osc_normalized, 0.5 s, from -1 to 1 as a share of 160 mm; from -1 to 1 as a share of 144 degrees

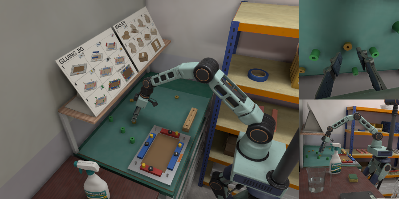R 718 -57 78, 36 11 -93, -29 96 1, 46. Base. Camera 186 829 1010, 34 -71 -62, -91 -41 -3

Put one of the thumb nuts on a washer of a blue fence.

[0.010, -0.003, -0.061, -0.003, 0.002, 0.001, 0.34, 0.000, 0.000, 0.000]
